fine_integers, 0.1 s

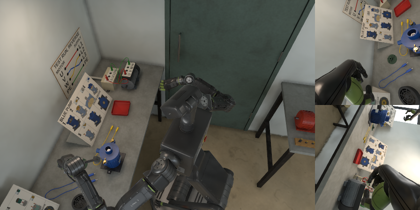R 360 -423 966, 82 -31 -48, 35 94 0, 8, tips 17 31 106, 18 64 108, 7 43 74, -10 41 66, -22 39 59. L 460 404 1126, 17 32 -93, -82 57 4, 10, tips 17 -29 106, 18 -65 108, 6 -43 75, -10 -40 66, -21 -39 60. Base. Camera -147 596 2220, 29 -53 -80, -90 -44 -3
36034,-42269,96575,3636,20416,-2230,773,1685,3061,10595,1763,6362,10781,661,4305,7372,-999,4073,6554,-2164,3866,5949,46004,40395,112600,-13004,25016,2924,1041,1700,-2864,10616,1763,-6477,10811,604,-4333,7463,-987,-4007,6608,-2106,-3878,5981,0,0,0

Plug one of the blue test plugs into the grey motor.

36041,-42273,96573,3638,20415,-2227,802,1696,3097,10589,1742,6349,10778,657,4335,7344,-1001,4069,6467,-2138,3864,5959,47355,39792,108861,-13011,26574,2072,1064,1707,-2843,10619,1758,-6483,10805,597,-4340,7462,-992,-4060,6594,-2168,-3899,5926,2,-4,1
